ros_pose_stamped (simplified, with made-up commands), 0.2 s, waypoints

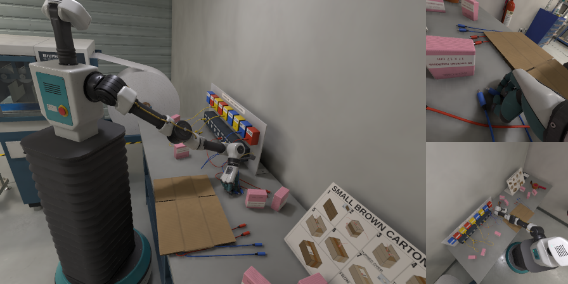R 186 -717 -5, -9 -32 -94, -96 27 0, 0, tips 17 36 104, 19 57 107, 6 44 65, -10 41 58, -21 38 54. Base. Camera -736 -853 764, 85 25 -47, 33 -94 9
pose: {position: {x: 0.1857, y: -0.7169, z: -0.0053}, orientation: {x: 0.594, y: -0.787, z: 0.101, w: 0.132}}
gripper: {position: 0.0000}
thumb: {thumb_x: 0.0175, thumb_y: 0.0363, thumb_z: 0.1044}
index: {index_x: 0.0186, index_y: 0.0569, index_z: 0.1065}
middle: {middle_x: 0.0063, middle_y: 0.0439, middle_z: 0.0647}
ring: {ring_x: -0.0098, ring_y: 0.0409, ring_z: 0.0577}
little: {little_x: -0.0207, little_y: 0.0380, little_z: 0.0536}
base: {forward: 0.0000, left: 0.0000, turn_left: 0.000}

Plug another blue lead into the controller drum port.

pose: {position: {x: 0.1856, y: -0.7167, z: -0.0066}, orientation: {x: 0.594, y: -0.787, z: 0.101, w: 0.132}}
thumb: {thumb_x: 0.0217, thumb_y: 0.0593, thumb_z: 0.0890}
index: {index_x: 0.0242, index_y: 0.0342, index_z: 0.0890}
middle: {middle_x: 0.0063, middle_y: 0.0439, middle_z: 0.0651}
ring: {ring_x: -0.0098, ring_y: 0.0407, ring_z: 0.0576}
little: {little_x: -0.0201, little_y: 0.0376, little_z: 0.0539}
base: {forward: -0.0001, left: -0.0001, turn_left: 0.000}
